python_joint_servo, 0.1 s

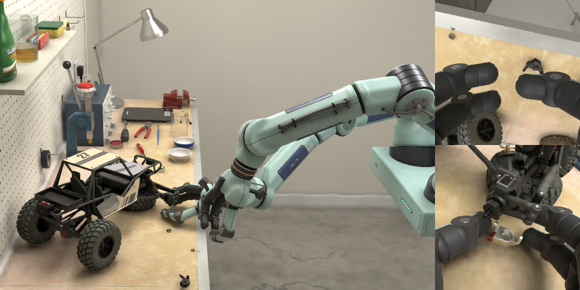R joints -35 94 -17 44 102 -59 32, 893 83 27, 88 -34 -33, -26 -93 26, 34, tips 0 -29 177, 15 28 178, -15 28 178. L joints 21 44 13 72 -44 50 -86, 788 405 118, 38 -3 -93, -23 96 -13, 15, tips 0 20 159, 15 -18 160, -15 -18 160. Torso joints 575. Camera 874 1725 860, -7 -93 -36, -100 5 4
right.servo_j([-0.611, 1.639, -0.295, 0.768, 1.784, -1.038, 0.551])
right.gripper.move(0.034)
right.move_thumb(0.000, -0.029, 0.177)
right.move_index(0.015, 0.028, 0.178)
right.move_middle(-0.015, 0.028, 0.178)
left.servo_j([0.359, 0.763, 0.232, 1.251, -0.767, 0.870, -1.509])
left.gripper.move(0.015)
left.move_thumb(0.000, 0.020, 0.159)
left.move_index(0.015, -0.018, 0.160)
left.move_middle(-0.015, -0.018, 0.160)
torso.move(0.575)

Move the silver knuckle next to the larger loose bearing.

right.gripper.move(0.030)
right.move_thumb(0.000, -0.024, 0.176)
right.move_index(0.015, 0.025, 0.178)
right.move_middle(-0.015, 0.025, 0.178)
left.move_index(0.015, -0.019, 0.160)
left.move_middle(-0.015, -0.019, 0.160)
